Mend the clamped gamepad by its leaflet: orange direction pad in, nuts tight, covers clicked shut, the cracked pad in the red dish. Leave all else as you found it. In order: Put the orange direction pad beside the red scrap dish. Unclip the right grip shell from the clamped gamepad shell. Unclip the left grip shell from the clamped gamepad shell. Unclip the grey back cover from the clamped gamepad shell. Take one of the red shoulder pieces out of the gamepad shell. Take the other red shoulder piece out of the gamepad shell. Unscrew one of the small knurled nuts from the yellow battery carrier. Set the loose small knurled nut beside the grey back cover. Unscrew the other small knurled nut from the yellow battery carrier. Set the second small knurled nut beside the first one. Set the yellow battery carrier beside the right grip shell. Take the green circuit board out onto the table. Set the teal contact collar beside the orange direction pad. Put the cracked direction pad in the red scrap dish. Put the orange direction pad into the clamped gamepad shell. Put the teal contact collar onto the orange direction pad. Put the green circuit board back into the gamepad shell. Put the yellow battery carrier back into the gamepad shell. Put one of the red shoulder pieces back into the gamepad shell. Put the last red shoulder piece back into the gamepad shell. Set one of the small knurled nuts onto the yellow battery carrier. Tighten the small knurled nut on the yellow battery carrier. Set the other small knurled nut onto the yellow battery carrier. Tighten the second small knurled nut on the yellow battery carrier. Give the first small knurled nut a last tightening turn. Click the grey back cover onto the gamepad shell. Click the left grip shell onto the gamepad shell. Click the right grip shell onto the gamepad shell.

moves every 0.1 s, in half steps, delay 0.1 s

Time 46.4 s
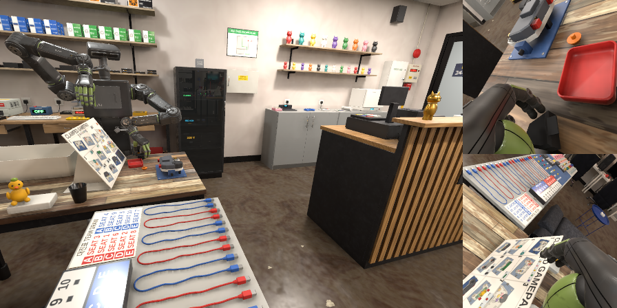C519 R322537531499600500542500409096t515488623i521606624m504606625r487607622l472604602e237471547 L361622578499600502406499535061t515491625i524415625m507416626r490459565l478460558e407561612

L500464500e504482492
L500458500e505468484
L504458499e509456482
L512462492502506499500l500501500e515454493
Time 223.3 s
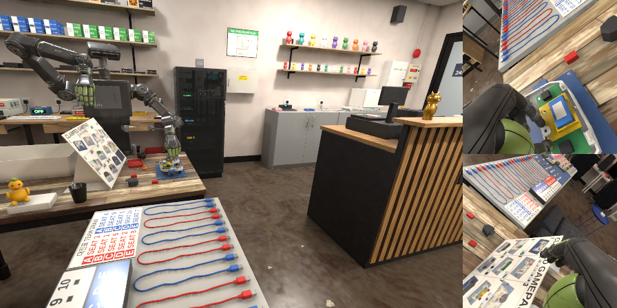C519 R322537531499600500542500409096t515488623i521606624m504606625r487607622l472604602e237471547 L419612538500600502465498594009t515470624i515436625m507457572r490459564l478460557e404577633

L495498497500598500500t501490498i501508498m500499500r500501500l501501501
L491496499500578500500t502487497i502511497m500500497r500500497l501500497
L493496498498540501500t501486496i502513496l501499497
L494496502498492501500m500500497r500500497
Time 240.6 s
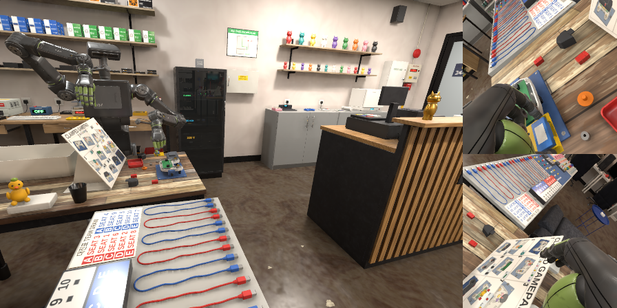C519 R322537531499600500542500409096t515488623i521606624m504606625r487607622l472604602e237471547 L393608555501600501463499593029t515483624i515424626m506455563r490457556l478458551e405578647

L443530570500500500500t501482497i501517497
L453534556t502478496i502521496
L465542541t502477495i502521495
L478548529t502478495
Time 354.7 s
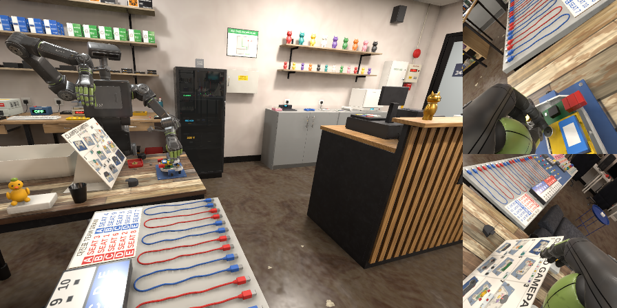C519 R322537531499600500542501409096t515488623i521606624m504606625r487607622l472604602e237471547 L423612529500600502460499592000t514445616i522446623m506456568r490459560l479460554e401578624

L500496506500594500500t500529509i491488503m500500503r500500507l500501503
L506496506499560498500i497488503l500501503
L506498506500518500500t504526508l501502504
L501506510501468502500t506520506i498496501m500500502l501501503e492518513
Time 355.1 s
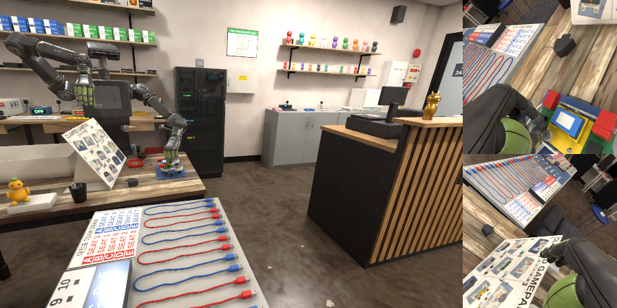C519 R322537531500600500542500409096t515488623i521606624m504606625r487607622l472604602e236471547 L422611528501600500521499598000t510454619i517440625m506456569r491460564l479461555e404572620

L503504508500426500500t505511503i499499500m500500502e484536527
L499498504499404498500t501502501m500500502l500500502e477538520
L495496504497398499500t500495499i500501499m500500504
L492494503497398499500t499494499i500503500m500500502
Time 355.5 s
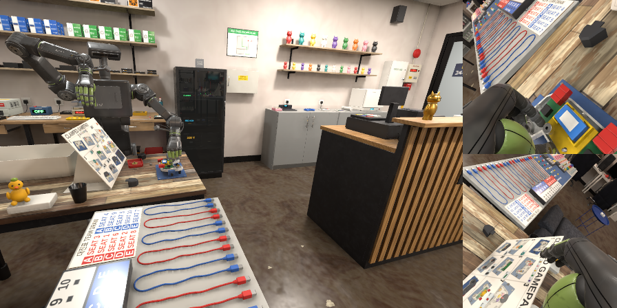C519 R322537532499600500542500409096t515488623i521606624m504606625r487607622l472604602e237471547 L423612530499600502477498597014t516474625i515435626m506456571r491460566l479462558e402577625

L489494498498400501500t502492499i500503500m500500502
L487494494498432501500t506489498i501507498l500499500
L487496494500476500500t510475492i504523491m500500498r499500497l500499498
L497498499502528499500t507464482i507533482m500500497
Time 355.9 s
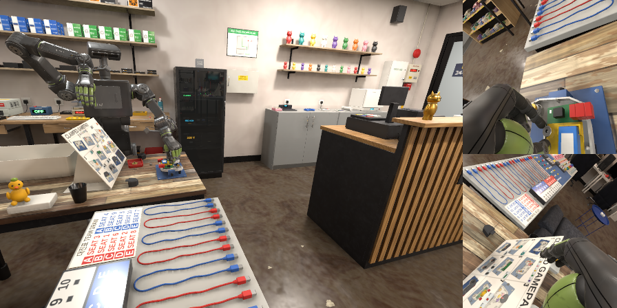C519 R322537531499600500542500409096t515488623i521606624m504606625r487607622l472604602e237471547 L422612530498600500423499563004t513466624i516439625m506456574r491460566l479461559e394583619

L499498498502574499500t505469485i505528486m500500497r500500497l501500497
L497498499500598500500t507473488i505525488m500500497r500500497l501499498
L497496497500604500500t508478490i504522490m500500497l501499498
L489498498501602502500t505493498i503517493m500500497r500500497l500500498
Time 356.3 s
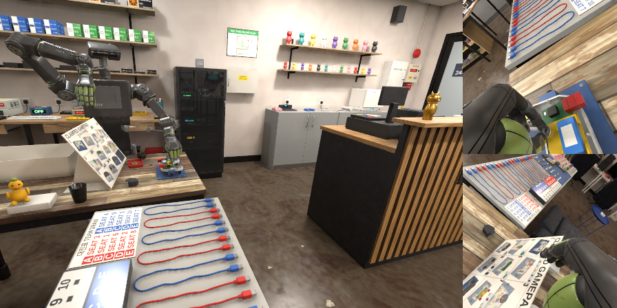C519 R322537531499600500542500409096t515488623i521606624m504606625r487607622l472604602e237471547 L423612530500600502455499589000t512449618i517446623m507456571r490460562l479460556e399579624

L489496499501598502500t505499501i502511496l500500498
L491496503501572502500t504502502i501509497l500500499
L494498506500532500500t503512504i499502499m500500502r500500502l500500502
L499498509500482500500t503521506i498492501m500500505r500500504l501502503
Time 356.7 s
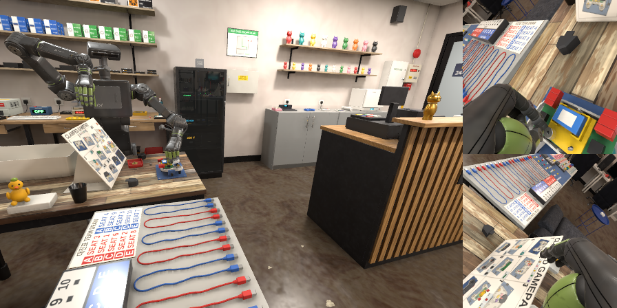C519 R322537531499600500542501409096t515488623i521606624m504606625r487607622l472604602e236471547 L423612528500600501519499598000t511448618i518445624m507456568r490460560l479460554e404572620

L499500511501438502500t504523506i498490501m500500505l500501505e489530523
L498502513501410502500t504525506i497489501m500501504e478542522
L494502508500398500500t505519504i499495501m500500502r500500502l500500503e469540508
L494496502499396498500t501503501i500501501r500500502e463532485
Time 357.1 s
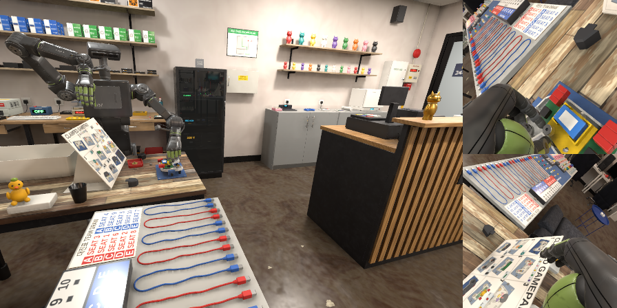C519 R322537532499600500542500409096t515488623i521606624m504606625r487607622l472604602e237471547 L423612530499600502484498599008t515469624i516436625m507456573r490460564l479461558e402577624

L489496499498396501500t501496500
L486496496498418501500i500503500
Lt509484497i501511496m500500499r500500499l500499499
L496496499501512497500t506474491i504522491m500500497r500500497l501500497
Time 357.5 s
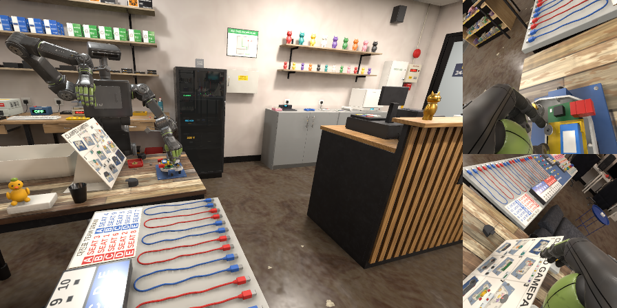C519 R322537531499600500542501409096t515488623i521606624m504606625r487607622l472604602e237471547 L422612530498600501424498565009t511471624i516437626m507456574r490460566l479461560e394583619

L501498502502562499500t505467485i506529485l501500497
L500498500500592500500t505467484i506529484m500500497r500500497l501500497
L499498498500600500500t506473487i504527486m500500497r500500497l501500497
L497498497500600500500m500500497
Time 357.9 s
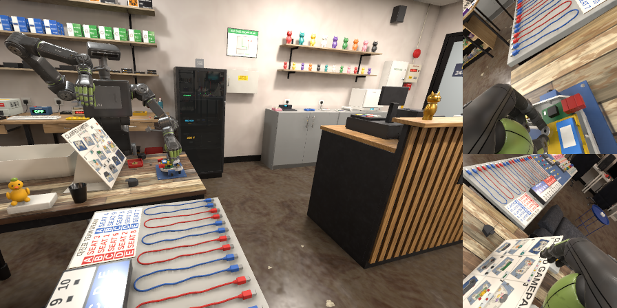C519 R322537531499600500542500409096t515488623i521606624m504606625r487607622l472604602e237471547 L422612530499600502451498587000t512462622i516442624m507456571r490460562l479461557e398580623

L497498497501600502500t508475489i505525488m500500497r500500497l500500498
L491496499501582502500t505492497i502512495m500500499r500500499
L491496503500542500500t500514505i499497501m500500502r500500502l500500502
L494496506t502520506i499492502r500499504l500500503
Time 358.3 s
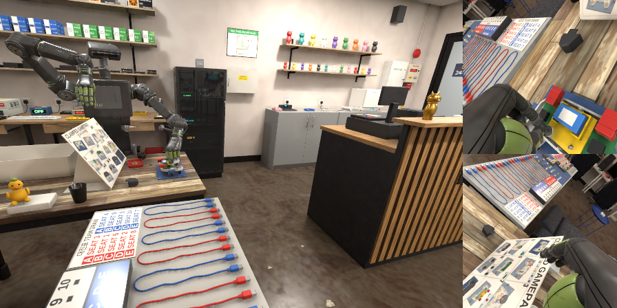C519 R322537531499600500542501409096t515488623i521606624m504606625r487607622l472604602e237471547 L423612528500600501518499598000t512449617i517446623m507456568r491460559l479461554e404572620

hold
L496500506i499494501m500500502r500500502l500500502
Lm500500502r500500502
hold
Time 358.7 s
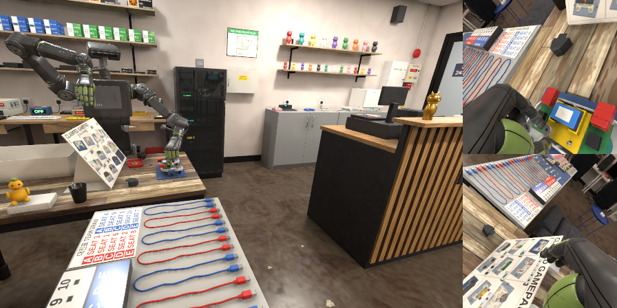C519 R322537532499600500542500409096t515488623i521606624m504606625r487607622l472604602e237471547 L423611529500600501523499597006t514468623i516438625m507456570r491459563l479461557e404572620

Lt501502501i500499501m499500502l500500501
L498496501500496500500i500498501r499500501l500500501
L499496504500464500500
L502498506500424500500m500500501
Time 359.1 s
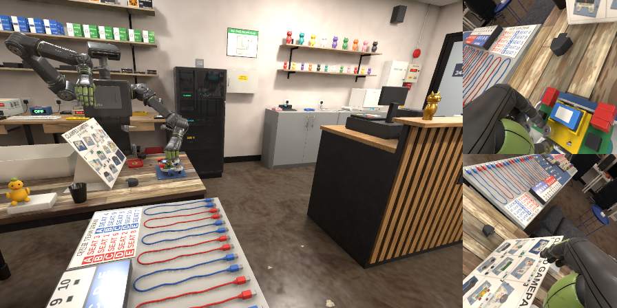C519 R322537531499600500542501409096t515488623i521606624m504606625r487607622l472604602e237471547 L423612529500600501522499598009t514470624i516438625m506456573r490460565l479461559e404572620

L498498507500404500500i499498500
L496496506498400501500t500498500i499501500m500500501r500500501l500500501e471538501
L492496503497398499500t501495499i500505499
L489498499499400498500t501490498i501510498m500500497r500500498l500499498
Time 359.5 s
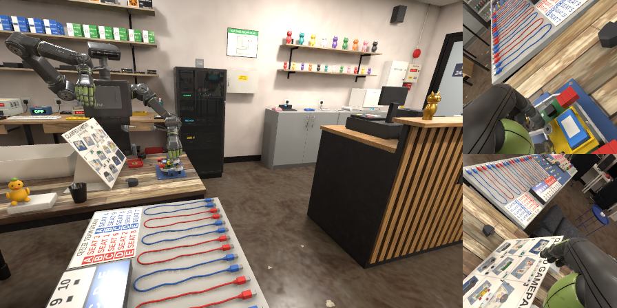C519 R322537531499600500542500409096t515488623i521606624m504606625r487607622l472604602e237471547 L423612530499600501460498591010t514470624i515436625m506456574r490460565l479461559e401579624

L491496499500432500500t501487496i502514496r500500497l501500497
L493496498500476500500t501487496i502512496m500500497l501499497
L497498499502530499500t503487496i502512496m500500497r500500497l501499498
L497498497502574499500m500500497r500500497l501499498
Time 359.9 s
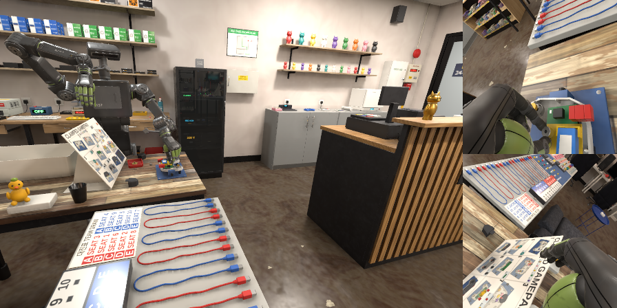C519 R322537531499600500542501409096t515488623i521606624m504606625r487607622l472604602e237471547 L422612530499600501421499562000t513465623i516442624m506456571r490460563l479461557e394583619

L497498497500598500500t505489497i502510497m500500497l500500498
L497498497501602502500t504493498i501507498m500500497r500500497l500500498
L497498497501600502500t504496499i501504499m500500497l500500498
L496498499500596500500t503497500i500504499
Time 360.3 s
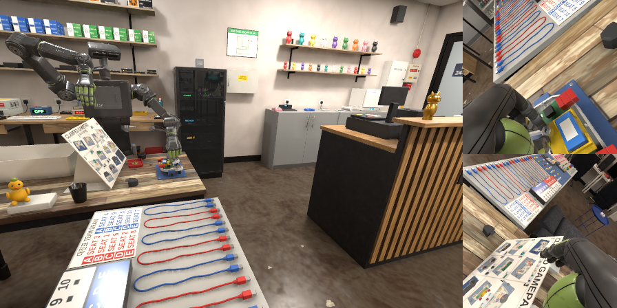C519 R322537532499600500542500409096t515488623i521606624m504606625r487607622l472604602e237471547 L422612529500600502474498597000t514464623i516442625m506456568r490460560l479460554e402577624

L496498499500570500500t501498500i500502500m500500499e513468475
L498498501t499499500i500501500m500500502r500500501l500500501
L501498504500482500500t499501499i500498499m500500502
L502498506498436501500t499503499i500496499e485534524
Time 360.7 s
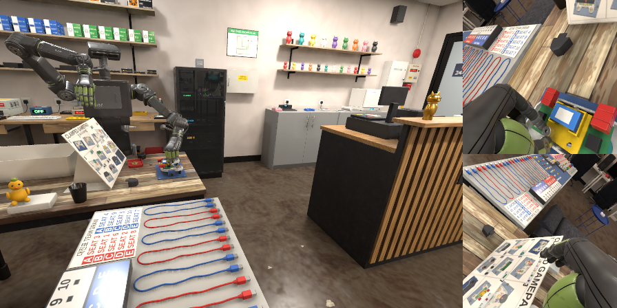C519 R322537531499600500542501409096t515488623i521606624m504606625r487607622l472604602e237471547 L422612529500600501523499597002t515466624i516441625m506456566r490460559l478460553e405571620

L501498508498408501500i500497500
L498496507497398499500r500500501
L494494502499398498500t502499500m500500506r500500506l501501505
L489494499499398498500t502493499i500505498m500500505r500500504l501501504
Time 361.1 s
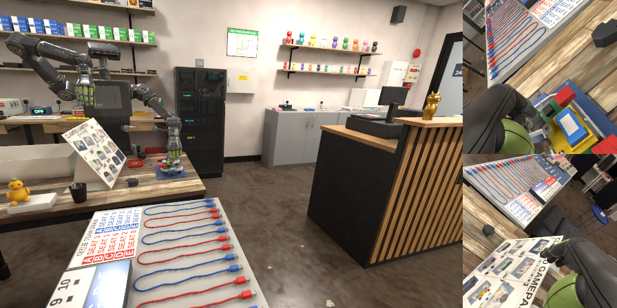C519 R322537531499600500542500409096t515488623i521606624m504606625r487607622l472604602e237471547 L423612530499600501465498594007t513468623i516438625m506456568r490460560l478460554e401578625

L486494496499420498500t505489498i501510497m500500499r500499500l501500500
L493494498499460498500t503488497i502512496m500500497r500500497
L497494497500514500500t503489497m500500497r500500497
L499496496500564500500t503488497i502510497m500500497r500500497l500500498
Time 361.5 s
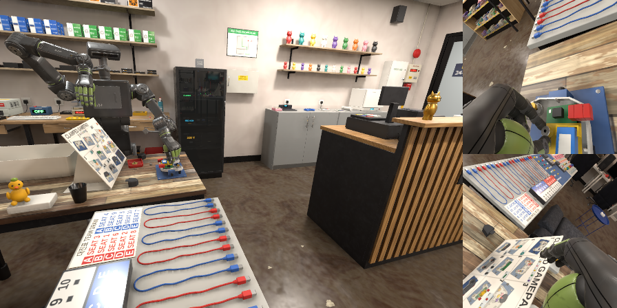C519 R322537531499600500542501409096t515488623i521606624m504606625r487607622l472604602e237471547 L422612530499600501421498561000t513464623i516441624m507456569r490459562l479460556e394582619

L499496496500592500500l500500498
L497496497500600500500t504488496i501511496m500500497r500500497l500499498
L497498497500600500500t504488496m500500497r500499497l500499498
L497498497500598500500m500500497l500499498
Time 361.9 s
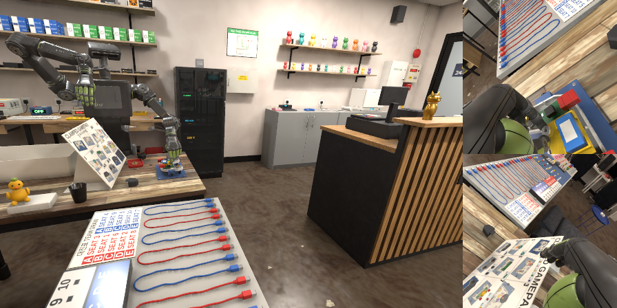C519 R322537532499600500542500409096t515488623i521606624m504606625r487607622l472604602e237471547 L422612530500600502468498595000t513463623i516442624m507456566r490460559l479460554e401578624

L497496497500582500500t502493498i501507498m500500499r500500499l500500499
L497496499500544500500t500499500i500501500m500500501r500501501l500501501
L499496503500498500500t500502500i500497500m500500502
L500496506500448500500t500504500i500496500
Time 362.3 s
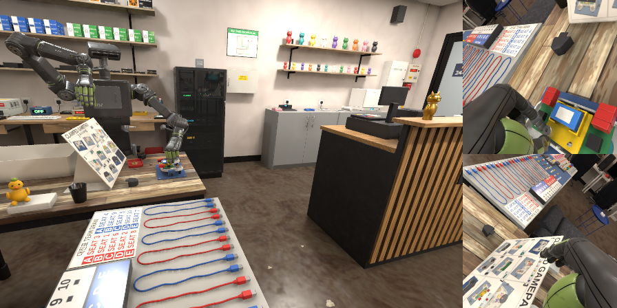C519 R322537531499600500542501409096t515488623i521606624m504606625r487607622l472604602e237471547 L423612528500600501523499597000t513463623i516443624m507456564r490459557l478459552e404571620

L501498508498414501500r500500501
L498498507498404501500
L495496504498402501500t502502501i499496501m499500508r500500508l501501506
L492496501500400500500t503497500i499500500r500500506
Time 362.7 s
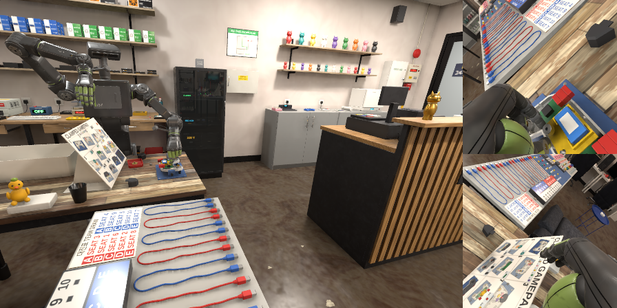C519 R322537532499600500542500409096t515488623i521606624m504606625r487607622l472604602e237471547 L423612530499600502471498596004t513466623i516439624m507456566r490460559l478460553e403576625

L491496499499408498500t502500501i500501501r499500506
L493494498499444498500i500502501l500500502
L496496499499490498500t500502501i500502501m500500501r500500501
L498498501502544499500t501497499i500501499
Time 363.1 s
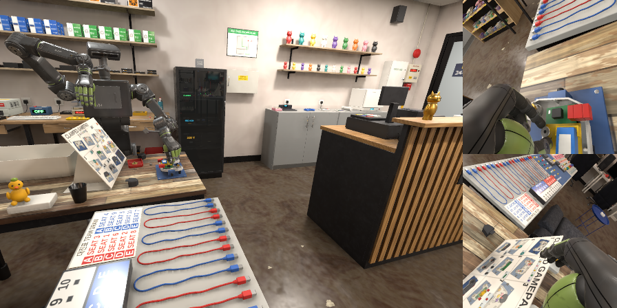C519 R322537531499600500542501409096t515488623i521606624m504606625r487607622l472604602e237471547 L422612530499600501422499562005t514467624i516438625m506456574r490460566l479461559e396581619

L500500500503584501500t502491497i501506497m500500498r500499498l500499498
L502498499502600499500t501499500i500501500m500500501r500499500l501500500
L501496497500602500500t500497500i500504500m500501500
L499498498500600500500t499492498i501510498m500500498r500500498l500500499
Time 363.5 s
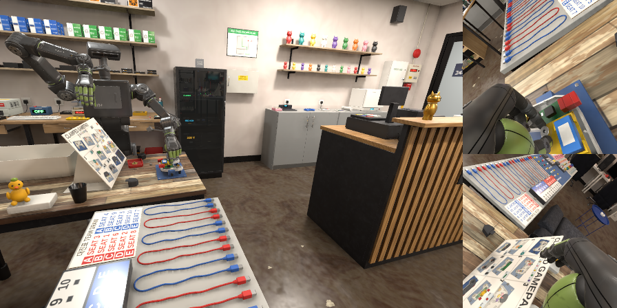C519 R322537531499600500542500409096t515488623i521606624m504606625r487607622l472604602e237471547 L422612530500600502461498592003t516465624i516440625m506456573r490459565l479461559e402577624

L501498497498592501500t500490497i502510497m500500498r500500498l500500498
L502496499498560501500t500497499i501503499m500500499r500500499l500500499
L500496500498518501500t500502500i500498500m500500502r500500501l500500501e506486492
L499496503500466500500t500505500i499495500e496514512
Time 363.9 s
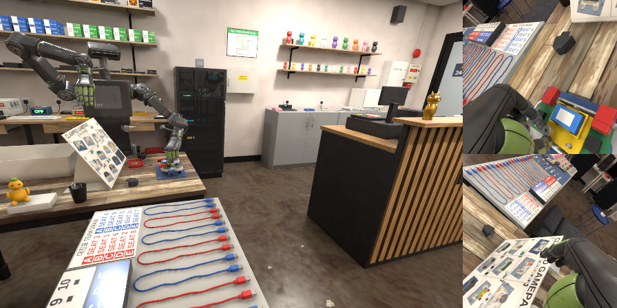C519 R322537531499600500542501409096t515488623i521606624m504606625r487607622l472604602e237471547 L423612529500600501521499598001t516464624i516441625m506456572r490459564l479461558e405571621

L502496506500426500500r500500501
L498498507498406501500t500503500e479538520
L497494505498402501500i500500501r500500501l500500501
L492496503498400501500t500497500i500503500
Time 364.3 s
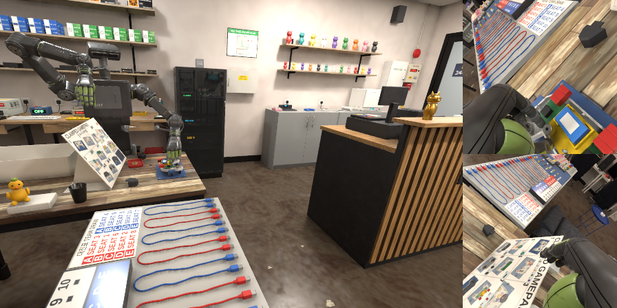C519 R322537531499600500542500409096t515488623i521606624m504606625r487607622l472604602e237471547 L423612530500600502478498598008t515469624i515437625m506456574r490459565l479461559e403576625

L491496499500400500500t500492499i501508498m500500498r500500498l500500498
L491496499499428498500t500500501i500502500m500501500r500500499l501500500
Lt500499500i500502500r500500501
L496498499502524499500t502494498i501507498m500500499r500500499l501500500
